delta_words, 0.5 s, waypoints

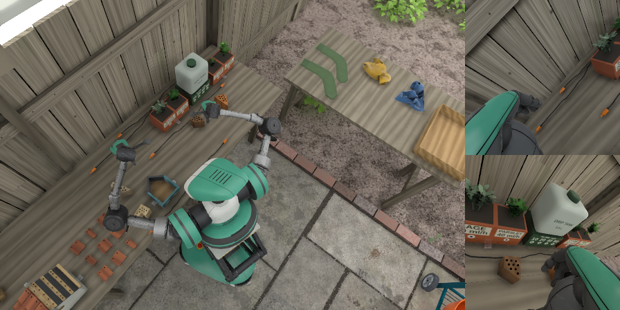R -32 1448 907, 0 100 -1, -26 1 96, 43, tips 15 7 125, 16 86 127, 6 44 73, -10 40 66, -21 39 59. L -388 1338 608, 0 100 0, 60 0 -80, 96, tips 15 12 123, 21 -106 124, 4 -106 125, -13 -107 122, -28 -104 102. Base. Camera 1678, 7 91 42, 100 -8 0

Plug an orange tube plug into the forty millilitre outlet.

R right 62 down 85 away 166 cw 34 open 12t500492499i499509499m500500501r500500501l500500501 L up 1 B500500500
